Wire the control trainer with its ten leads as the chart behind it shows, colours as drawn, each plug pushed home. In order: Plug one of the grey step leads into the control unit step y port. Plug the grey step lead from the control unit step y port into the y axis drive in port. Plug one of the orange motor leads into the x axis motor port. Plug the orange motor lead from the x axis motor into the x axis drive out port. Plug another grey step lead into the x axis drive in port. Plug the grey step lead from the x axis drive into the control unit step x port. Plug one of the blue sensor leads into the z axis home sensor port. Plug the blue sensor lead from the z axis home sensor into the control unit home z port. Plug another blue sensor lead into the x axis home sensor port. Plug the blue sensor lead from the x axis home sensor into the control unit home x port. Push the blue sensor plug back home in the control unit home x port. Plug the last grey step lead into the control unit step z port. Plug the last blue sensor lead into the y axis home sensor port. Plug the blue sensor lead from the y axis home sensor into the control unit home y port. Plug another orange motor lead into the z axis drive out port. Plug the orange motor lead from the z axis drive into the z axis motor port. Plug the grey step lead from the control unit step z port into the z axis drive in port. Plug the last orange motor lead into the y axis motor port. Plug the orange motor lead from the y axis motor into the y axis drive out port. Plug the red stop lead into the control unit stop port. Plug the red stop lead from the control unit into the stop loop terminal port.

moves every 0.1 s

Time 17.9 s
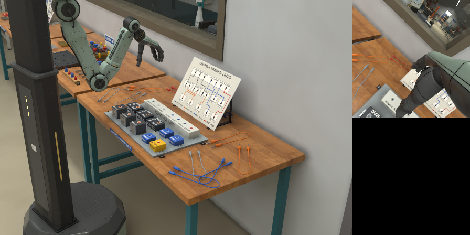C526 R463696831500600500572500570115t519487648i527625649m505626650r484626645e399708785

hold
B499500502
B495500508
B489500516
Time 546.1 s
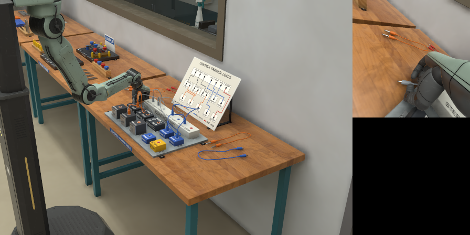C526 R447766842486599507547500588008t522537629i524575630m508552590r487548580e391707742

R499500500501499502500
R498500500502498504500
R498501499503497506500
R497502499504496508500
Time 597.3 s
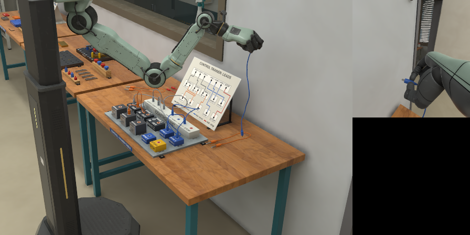C526 R591644720559577525567470432000t524542629i525567631m508554576r487551567e479677726

hold
hold
hold
hold
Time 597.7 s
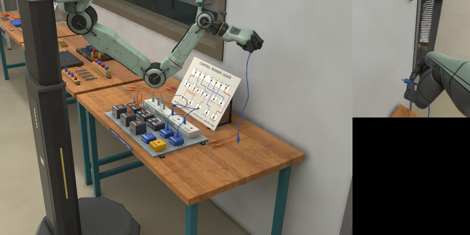C526 R591644719559577525567470432000t524542629i525567631m508554576r487551567e479677726

hold
hold
hold
hold
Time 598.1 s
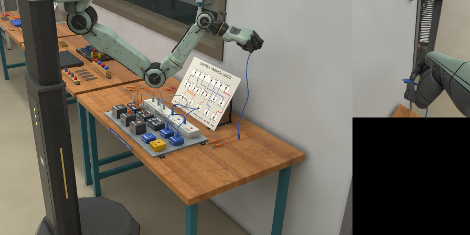C526 R591644720559577525567470432000t524542629i525567631m508554576r487551567e479677726

hold
hold
hold
hold
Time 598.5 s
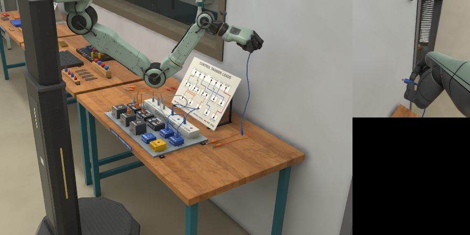C526 R591644720559577525567470432000t524542629i525567631m508554576r487551567e479677726

hold
hold
hold
hold
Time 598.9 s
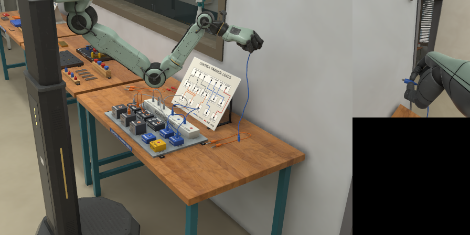C526 R591644720559577525567470432000t524542629i525567631m508554576r487551567e479677726

hold
hold
hold
hold
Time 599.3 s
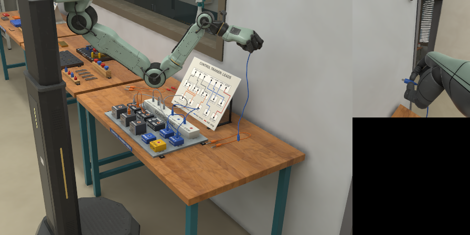C526 R591644720559577525567470432000t524542629i525567631m508554576r487551567e479677726

hold
hold
hold
hold
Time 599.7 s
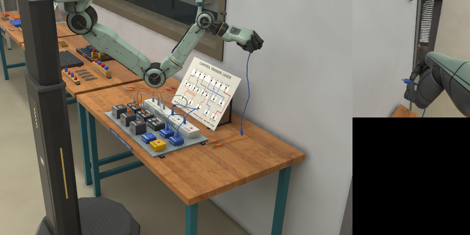C526 R591644720559577525567470432000t524542629i525567631m508554576r487551567e479677726

hold
hold
hold
hold
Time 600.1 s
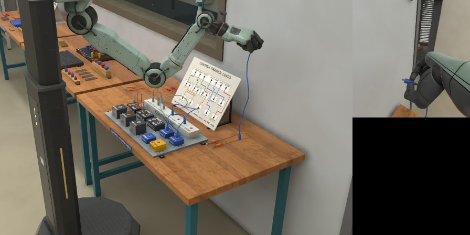C526 R591644720559577525567470432000t524542629i525567631m508554576r487551567e479677726

hold
hold
hold
hold
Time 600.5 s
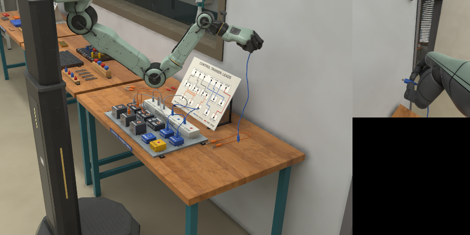C526 R591644720559577525567470432000t524542629i525567631m508554576r487551567e479677726

B496500500
B487500500
B476500500
R496497497500500499500 B466500500
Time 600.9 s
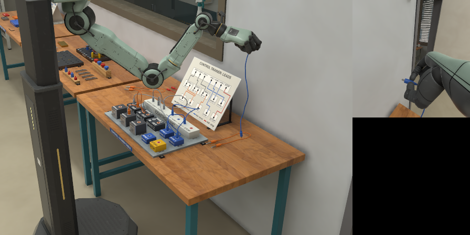C526 R587645717559577524567470432000t524542629i525567631m508554576r487551567e474677723

B457500501
B450500501
R499500500 B445500501
B444500500
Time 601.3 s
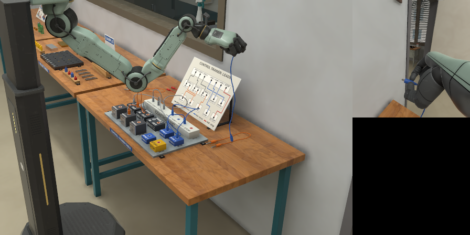C526 R568645706559577524567470432000t524542629i525567631m508554576r487551567e456678712

B444500500
B447500500
B453500501
B460500501
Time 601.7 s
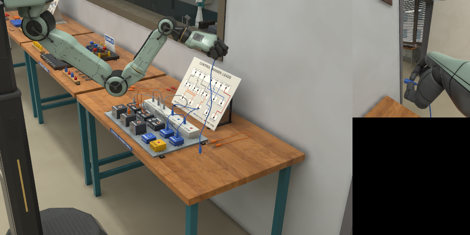C526 R548644693560576525567470432000t524542629i525567631m508554576r487551567e436678699

B469500500
B480500500
B491500500
hold
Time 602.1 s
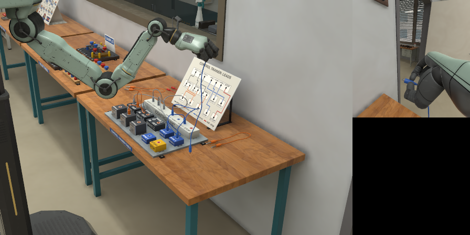C526 R540644688560576525567470432000t524542629i525567631m508554576r487551567e428678694

hold
hold
hold
hold
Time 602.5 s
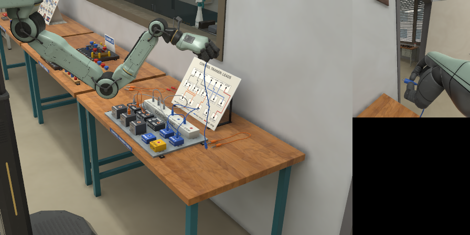C526 R541645689559577525567470432000t524542629i525567631m508554576r487551567e428678694

hold
hold
hold
hold
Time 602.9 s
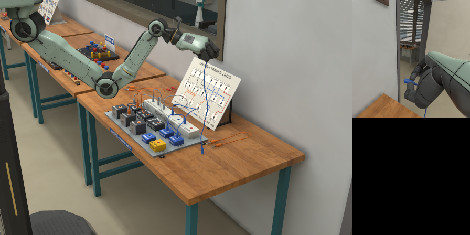C526 R541645689559577525567470432000t524542629i525567631m508554576r487551567e428678694

R501500497500500501500
R503500493500500502500t501507497i500494497
R505502488499500503500
R507504484499500505500t501508496i501493496
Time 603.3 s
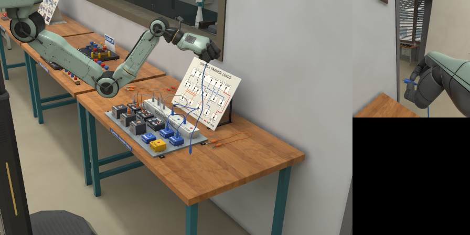C526 R542645685557578524568471432000t524542629i524567631m508554576r487551567e430676693

R509507479499500508500
R510511476498498511500t501509496i501492496
R507519479498496513500
R503524485499495514500t502511495i502490495
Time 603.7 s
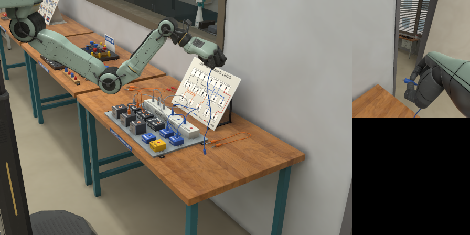C526 R545651676543587524574481435000t524542629i524567631m508554576r487551567e434669687

R494527492498493513500t501512494i502489494
R485527500497490510500t502514493i503487493
R475526506497488507500t502513494i503488493
R468524509497487505500t501508496i501492495m500501499r500501499
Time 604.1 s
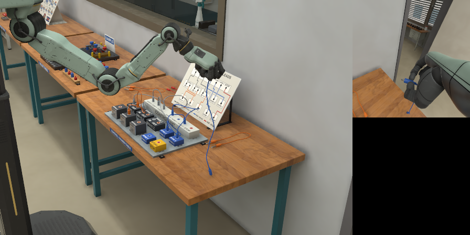C526 R539663675525593525584491447000t524542629i528567632m508554576r487551567e432671684

R462524510496487505500t501509495i499490494
R460524511496486504500t502511494i500489493
R459525511496486504500t502513494i502488493
R460527510497487505500t502514493i502486492m500499501r500500501
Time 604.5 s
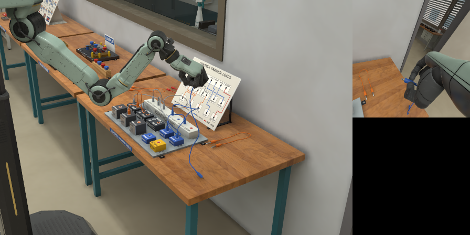C526 R521674680516596523594493466000t524542629i527567632m508555575r487552567e422683684

R462527511497488505500t502516491i501485490
R464527511497488505500t502517491i500483489
R468524513495489504500
R472519515493490503500i502484490
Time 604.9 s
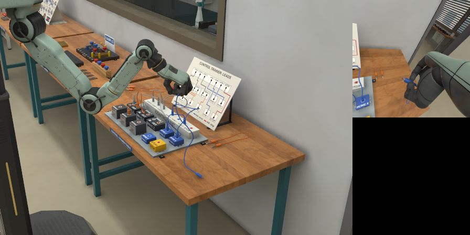C526 R506685683507598519598497481000t524542629i525567632m508554576r486552567e412693686

R478514517490491501500
R482510518487492499500
R485508520486492497500
R486507521485492497500
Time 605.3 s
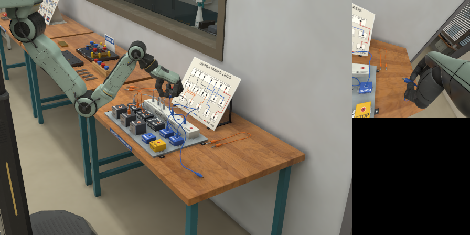C526 R496691691507600501600493497000t524542629i524567631m508554576r486552568e404700692

R486507521484491497500t502515492i503486492
R486507521484491497500t502516491i503485491
R486508521484491497500t502515492i503486492
R486509521485492496500t502513493i502488493m500500499
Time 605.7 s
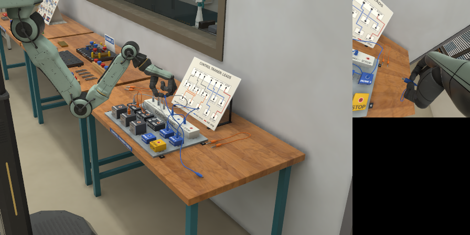C526 R490694699514596478599488512000t524542629i525567631m508554576r486552568e395705700

R486510521485492496500t502512494i502489493r500500499
R486510521484492497500t501508496i501493496
R486511521484491497500
R486512521485491497500t501508496
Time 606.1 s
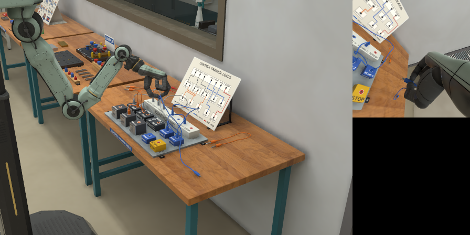C526 R485698706522589460596487526000t524542629i525567631m508554575r486552567e383710706

R486513520485492496500
R486514520484492496500r500500501
R486516520484491497500i502492495m500500501
R486518520485491497500i501492496
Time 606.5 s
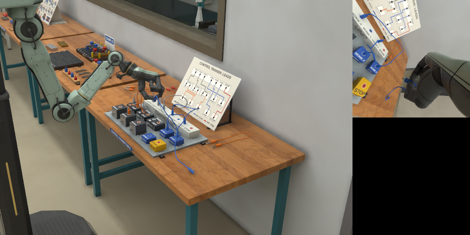C526 R479704716535574442590491543000t524542629i524567631m508554575r486552567e370714707

R487522518485491496500
R488525517485492496500
R489529515487493497500
R491533513489493497500
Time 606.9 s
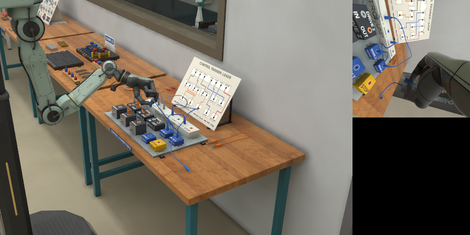C526 R474714723546558433584497554000t524542629i524567631m508554576r486552568e357716703

R494537509492495498500
R496538506495497499500t501509495i502492495
R498537503497498499500t501508496
R499535501t501510495i502491495
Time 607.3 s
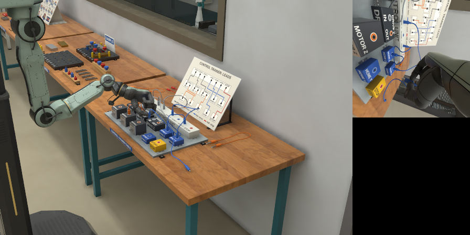C526 R472730725551550430581500559000t524542629i525567631m508554576r486552568e350716699

R500530500t501509495
R500524500t501508496i501492496
R500516500
R499509500
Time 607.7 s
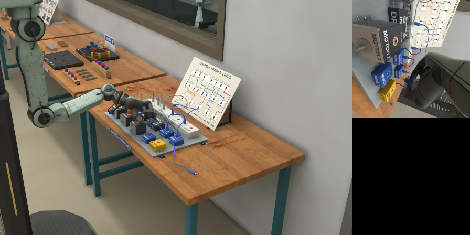C526 R472741726551549430581500559000t524542629i525567631m508554576r486552568e348716698

R500504500
R500502500
hold
hold
hold
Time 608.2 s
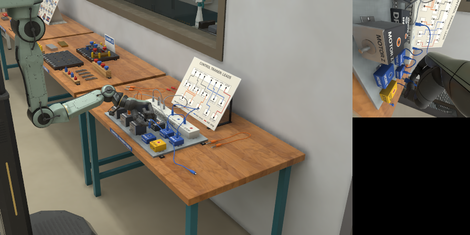C526 R472742726552550430581500559000t524542629i525567631m508554576r486552568e348716698

R500496500
R500491500
R500483500
R500476500
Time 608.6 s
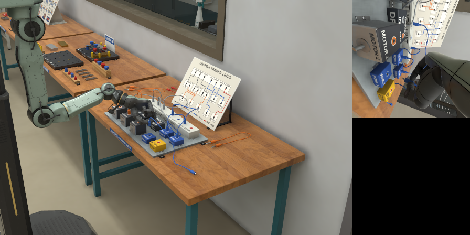C526 R472739726551550430581500559000t524542629i525567631m508554576r486552568e349716698

R500469500
R500464500499502500500
R500463501497504500500
R501466502495506500500t501510495i502491495
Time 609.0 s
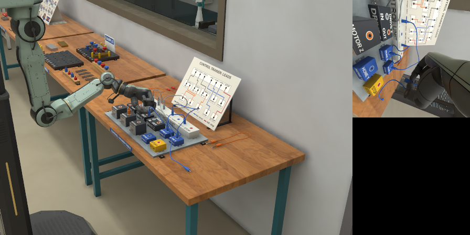C526 R472723726550548428582501557000t524542629i525567631m508554576r486552568e352716701

R501474501493508499500t501511494i502489494
R500482502492510498500t501513493i502488492
R499493502492509498500t501514492i502486491
R499504502493508499500t501513493i503487492
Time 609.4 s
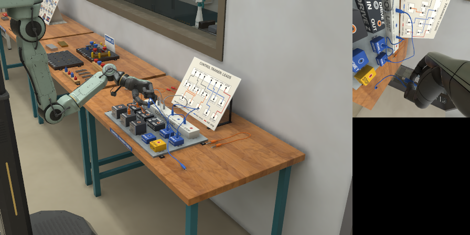C526 R471715726541539418589504546000t524542629i527567631m508554576r486552568e359715707

R500515501495506500500t500509496i499491495m500501499r500500499
R500522501497503500500t502509496
R500529500t503510495i498490494
R500532500t503509495i501492495
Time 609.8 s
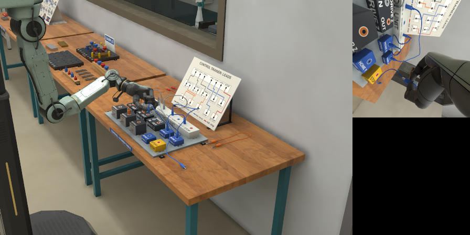C526 R471724726536534413591506541000t523542629i524567631m508555575r486552567e359715707

R500532500t502509496
R500531500i501493496
R499527500500500500500r500500501
R499522500m500499501
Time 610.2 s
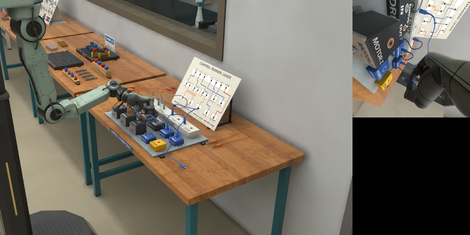C526 R471737726536534413591506540000t524542629i524567631m508555575r486552567e358716706

R500515500t502510495i502491495
R500509500t501509496i501493496
hold
R500501500
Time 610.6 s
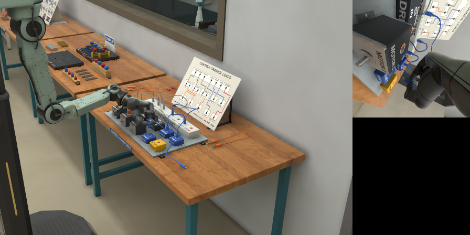C526 R471741726536534413591506540000t523542629i524567631m508554576r486552568e358716706

hold
hold
R500502499
R500505499
R501507499500500501500
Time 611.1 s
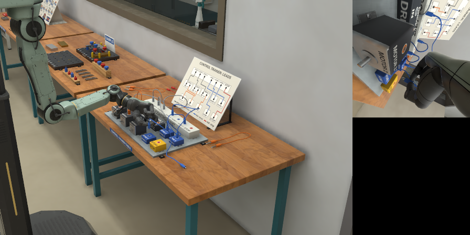C526 R471743726536534413591506541000t523542629i524567631m508554576r486552568e358716706

R501508499
R501507500499500501500
R501505500
R501503500
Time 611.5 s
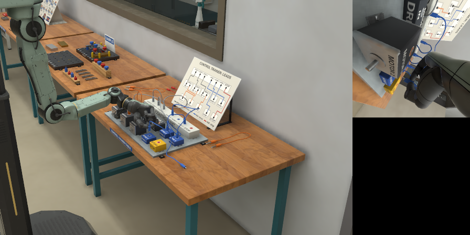C526 R471746726536534413591508540000t523542629i524567631m508554576r486552568e359715707

hold
hold
hold
R500502500
R500505500
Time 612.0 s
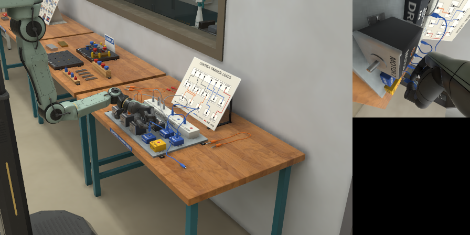C526 R472746725536534413591508540000t523542629i524567631m508554576r486552568e359715707

R500508500500500501500
R500509501
R500507501
R500505500
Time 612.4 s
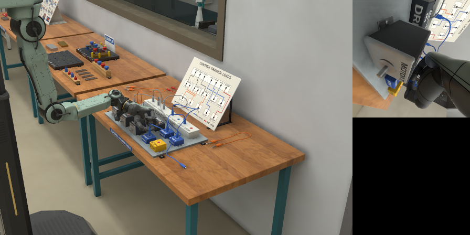C526 R472750726535534413591509540000t523542629i524567631m508554576r486552568e359715707

R500505500
R500504500
R500502500
R500502500t502509495i502492496
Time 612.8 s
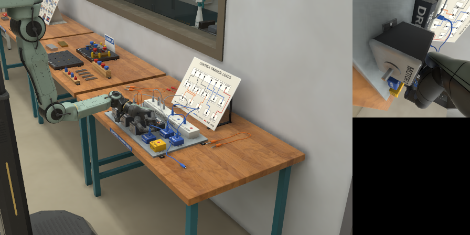C526 R472751726535534413591509540000t523542629i524567631m508554576r486552568e359715707

Rt502511494i502490495
Rt502513493i502489493
Rt502514493i502487493
Rt503516492i503486492
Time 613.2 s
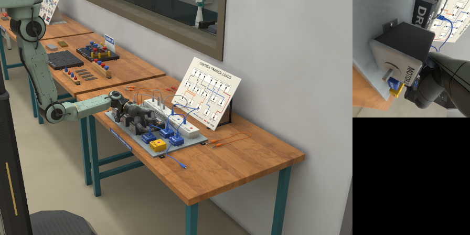C526 R472751726535534413591509540000t523542629i524567631m508554576r486552568e359715707

Rt503517491i503484491
Rt503517490
R499502500i503484490
Rt503516491i502483489
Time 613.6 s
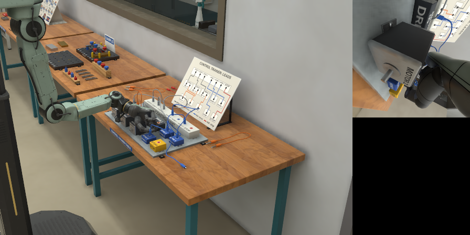C526 R472751726535534413591508540000t523543629i525568632m508554576r486552568e359715707

R498502501
R499503501
R499504501
R499505501
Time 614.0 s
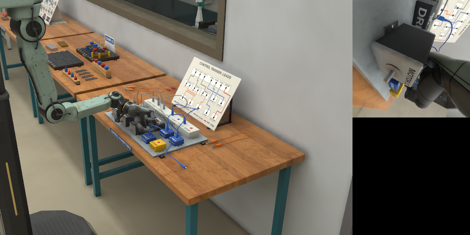C526 R471752726536534413591508540000t523543629i524567632m508554576r486552568e359715707

hold
hold
hold
hold
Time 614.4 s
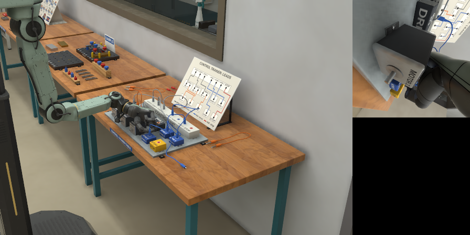C526 R471752726536534413591508540000t523543629i524567632m508554576r486552568e359715707

R499503500502500501500
R499503500505500502500
R499503499508500504500
R499503499511500505500
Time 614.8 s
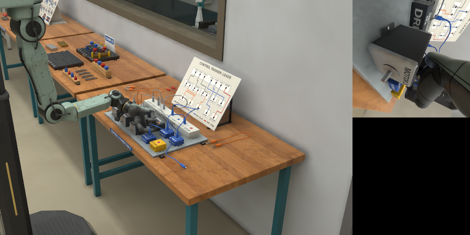C526 R471752726535541416591508541000t522543629i524567632m508554576r486552568e359715707

R499503500512500505500
R498503500512500505500
R498503500509500504500
R498503500506500503500
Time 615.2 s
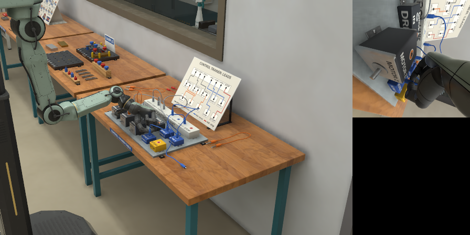C526 R471753726531556424590507542000t522543629i524568632m508554576r486552568e358716705

hold
hold
R498504500501500501500
hold
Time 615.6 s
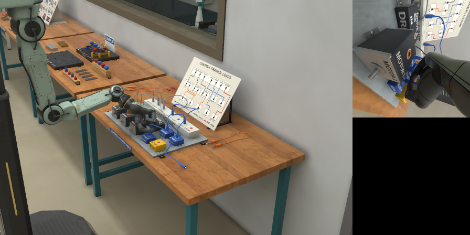C526 R471753726531559425590507542000t523543629i524568632m508554576r486552568e358716705

hold
R499502500t503512493i503487492
R499501500t501504498i501495498
Rt500499500i500501500
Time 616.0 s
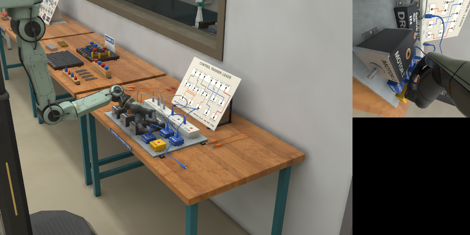C526 R472753726531559425590507542000t523543629i525568632m508554576r486552568e358716705

R499501500
R500499500499500499500t500499500
R500497500498500497500t500498500i500501500
R500496499497500496500t500496500i500503500
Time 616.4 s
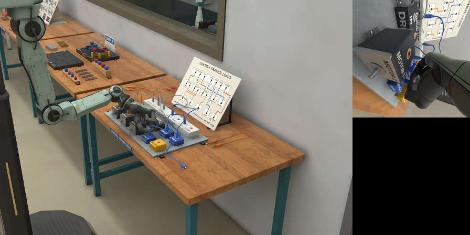C526 R471752726532557424590505542001t523541629i524569632m508554576r486552568e357716704

R501494498497500495500t500494500i499507499m500499504r500498503
R501493497497500495500t500496500m500498508r500497507
R500494497497500495500t499499500i499503499m500498509r500497508
R500497499497499496500m500500508r500499507
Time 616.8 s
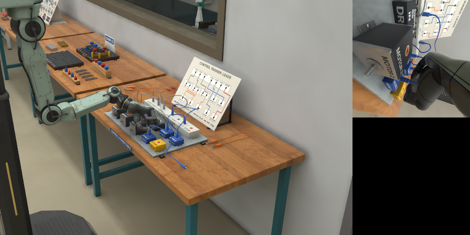C526 R472749725536551422591500542007t522537629i523575631m508551585r487549575e356716704

R500499500t500501500m500501505r500499505
R500500500500500500500m500500503
Rm500500502r500500502
hold
Rt500501500i500498500
